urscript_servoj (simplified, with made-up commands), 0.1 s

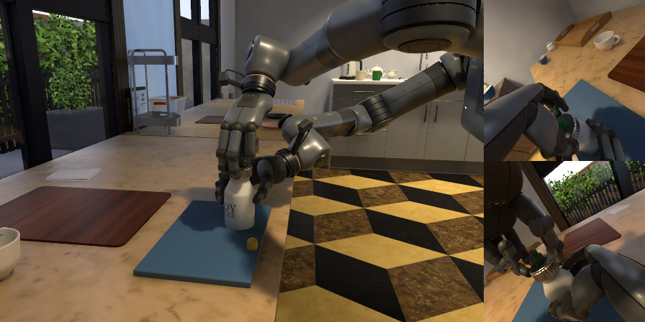R joints 55 14 -60 76 -162 23 -66, 560 281 69, 1 93 -38, 100 0 0, 51, tips 17 10 124, 26 77 124, 6 77 124, -15 75 121. L joints 82 70 -84 112 74 -108 147, 559 289 130, 1 0 -100, -1 -100 0, 51, tips 17 -13 124, 27 -80 125, 6 -80 124, -13 -40 66. Torso joints 537. Camera 332 902 313, 32 -91 -26, -94 -34 0
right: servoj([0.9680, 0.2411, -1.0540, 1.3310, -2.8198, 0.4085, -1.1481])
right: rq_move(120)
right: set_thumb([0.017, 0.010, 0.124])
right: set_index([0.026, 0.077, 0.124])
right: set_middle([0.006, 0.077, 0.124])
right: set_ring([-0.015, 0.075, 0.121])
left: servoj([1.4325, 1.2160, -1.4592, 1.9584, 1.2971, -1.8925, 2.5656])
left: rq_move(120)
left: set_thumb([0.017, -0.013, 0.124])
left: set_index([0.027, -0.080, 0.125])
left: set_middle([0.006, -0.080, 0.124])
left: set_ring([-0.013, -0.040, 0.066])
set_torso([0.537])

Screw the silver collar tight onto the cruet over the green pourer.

right: servoj([0.9667, 0.2377, -1.0567, 1.3223, -2.8219, 0.4053, -1.1483])
right: rq_move(158)
right: set_thumb([0.018, 0.039, 0.119])
right: set_index([0.025, 0.061, 0.121])
right: set_middle([0.006, 0.069, 0.123])
right: set_ring([-0.015, 0.071, 0.120])
left: servoj([1.4314, 1.2219, -1.4588, 1.9605, 1.2901, -1.8817, 2.5346])
left: rq_move(144)
left: set_thumb([0.017, -0.018, 0.124])
left: set_index([0.027, -0.075, 0.125])
left: set_middle([0.006, -0.075, 0.124])
